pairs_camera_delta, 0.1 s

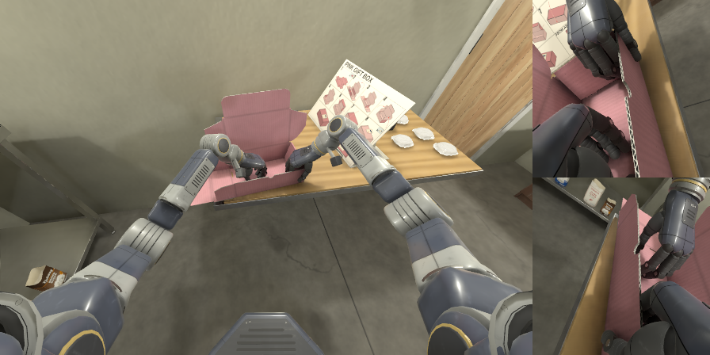R 123 -1 752, 3 65 76, -100 -1 5, 1, tips 28 45 121, 19 60 125, 4 61 124, -12 68 121, -28 65 110. L -41 9 758, 0 65 76, -86 38 -33, 25, tips 15 -27 124, 21 -67 125, 4 -67 125, -12 -68 122, -28 -70 109. Base. Head 0 49. Camera 1366, 0 -66 -75

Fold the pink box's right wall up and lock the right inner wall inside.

R: position x=+3 y=+0 z=+6 rotation rx=-0.6 ry=-4.7 rz=-5.8 grip=+4 thumb thumb_x=-12 thumb_y=-8 thumb_z=+2 index index_x=+1 index_y=-1 index_z=+0 middle middle_x=+0 middle_y=+2 middle_z=+0 ring ring_x=+0 ring_y=-2 ring_z=+1 little little_x=+0 little_y=+1 little_z=-1 | L: position x=-1 y=+10 z=+8 rotation rx=-0.4 ry=+0.1 rz=-0.2 grip=+7 thumb thumb_x=+0 thumb_y=+6 thumb_z=+1 index index_x=+0 index_y=-1 index_z=+0 middle middle_x=+0 middle_y=+0 middle_z=+0 ring ring_x=+0 ring_y=+0 ring_z=+0 little little_x=+0 little_y=+0 little_z=+0 | base forward=+0 left=+0 turn_left=+0.0
